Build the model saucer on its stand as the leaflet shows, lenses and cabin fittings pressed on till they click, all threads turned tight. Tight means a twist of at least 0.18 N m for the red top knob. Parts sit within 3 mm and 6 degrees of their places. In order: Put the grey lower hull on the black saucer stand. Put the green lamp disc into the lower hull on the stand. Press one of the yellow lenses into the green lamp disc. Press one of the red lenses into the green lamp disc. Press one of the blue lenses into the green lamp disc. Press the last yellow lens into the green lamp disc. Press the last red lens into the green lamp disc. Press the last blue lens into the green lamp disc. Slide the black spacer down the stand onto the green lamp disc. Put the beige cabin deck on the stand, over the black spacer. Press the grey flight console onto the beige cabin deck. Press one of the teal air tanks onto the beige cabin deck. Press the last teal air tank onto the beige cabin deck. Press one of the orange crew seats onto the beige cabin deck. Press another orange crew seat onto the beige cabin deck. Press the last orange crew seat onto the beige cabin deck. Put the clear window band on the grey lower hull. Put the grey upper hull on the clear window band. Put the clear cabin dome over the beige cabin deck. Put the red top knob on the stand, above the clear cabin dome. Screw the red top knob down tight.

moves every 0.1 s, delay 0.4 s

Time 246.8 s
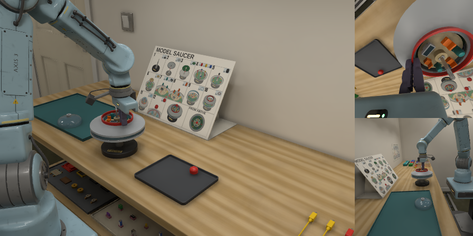C525 R460614478501600500446500584002e413513433

hold
hold
hold
hold
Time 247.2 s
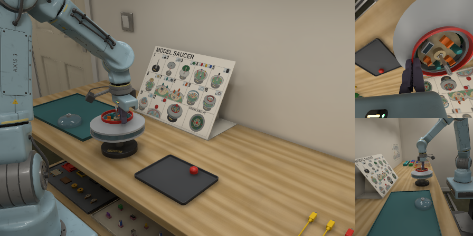C525 R460612479501600500446501584002e412513432

hold
R500501500499500500500
R500502500
R500503500
R500504500
R500504500
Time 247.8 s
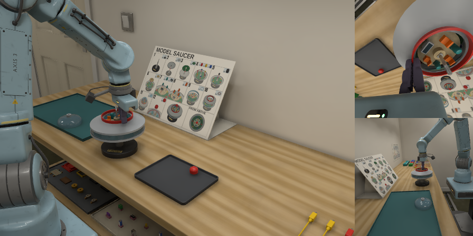C525 R460612479501600500446500584002e413512432

R500504500
hold
hold
hold
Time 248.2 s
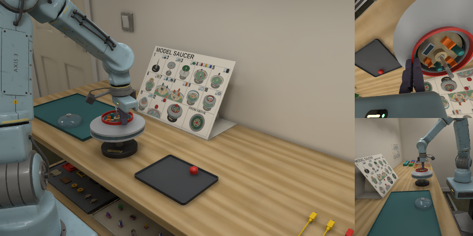C525 R460613479501600500446501584002e413513433

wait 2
R500499501
R500497501
R500496500
R500496500
hold
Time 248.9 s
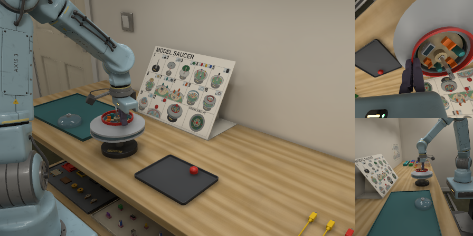C525 R460614479501600500446501584002e413513433

hold
hold
hold
hold
